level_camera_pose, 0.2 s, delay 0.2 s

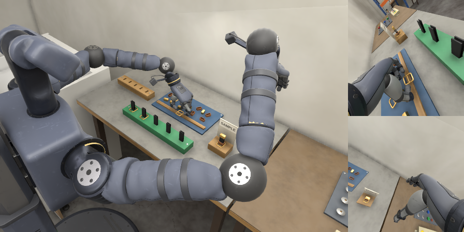R 282 469 657, 0 100 0, 73 0 68, 96, tips 15 -12 123, 21 106 124, 4 106 125, -13 107 122, -28 104 102. L 56 783 918, 0 100 0, -75 0 66, 23, tips 17 -20 107, 17 -74 108, 6 -43 74, -10 -40 66, -22 -39 59. Base. Camera 802, 2 66 75, 100 -3 0
R570617414500600500573500568096t500500500i500500500m500500500r500500500l500500500 L514696480500600500425500566023t500500500i500500500m500500500r500500500l500500500 B500500500

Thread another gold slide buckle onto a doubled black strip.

L514697480500600500425500566022t500498500i500502500l501500500
